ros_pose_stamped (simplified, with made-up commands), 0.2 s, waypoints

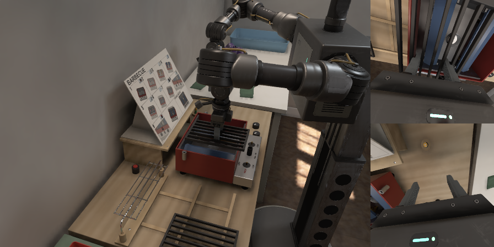R 450 -351 192, 0 0 -100, -21 -98 0, 70. L 411 106 194, 0 0 -100, -21 -98 0, 52. Base. Camera 446 1085 859, 8 -84 -53, -99 -11 2
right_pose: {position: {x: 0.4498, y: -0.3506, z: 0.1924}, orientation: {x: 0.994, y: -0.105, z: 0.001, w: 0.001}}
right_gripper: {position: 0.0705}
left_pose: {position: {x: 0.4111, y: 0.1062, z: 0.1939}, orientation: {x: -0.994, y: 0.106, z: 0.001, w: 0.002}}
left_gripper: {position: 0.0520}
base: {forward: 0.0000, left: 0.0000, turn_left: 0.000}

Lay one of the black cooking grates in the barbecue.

right_pose: {position: {x: 0.4494, y: -0.3510, z: 0.1920}, orientation: {x: 0.994, y: -0.105, z: 0.002, w: 0.000}}
left_pose: {position: {x: 0.4099, y: 0.0427, z: 0.2057}, orientation: {x: -0.994, y: 0.107, z: -0.001, w: 0.000}}
left_gripper: {position: 0.0406}
base: {forward: -0.0001, left: 0.0000, turn_left: 0.000}
